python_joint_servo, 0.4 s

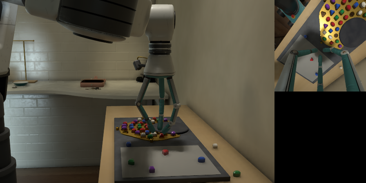R joints 79 24 -89 116 76 -91 71, 481 29 62, 0 0 -100, 93 36 0, 22, tips 0 -17 199, 15 9 199, -15 9 199. Torso joints 335. Base. Camera 468 -741 301, -6 98 -17, 100 6 0
arm.servo_j([1.373, 0.417, -1.559, 2.017, 1.323, -1.588, 1.233])
arm.gripper.move(0.022)
arm.move_thumb(0.000, -0.017, 0.199)
arm.move_index(0.015, 0.009, 0.199)
arm.move_middle(-0.015, 0.009, 0.199)
torso.move(0.335)
base.move(0.000, 0.000, 0.000)

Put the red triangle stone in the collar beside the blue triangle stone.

arm.servo_j([1.356, 0.560, -1.576, 2.040, 1.307, -1.550, 1.126])
arm.move_index(0.016, 0.009, 0.199)
torso.move(0.337)
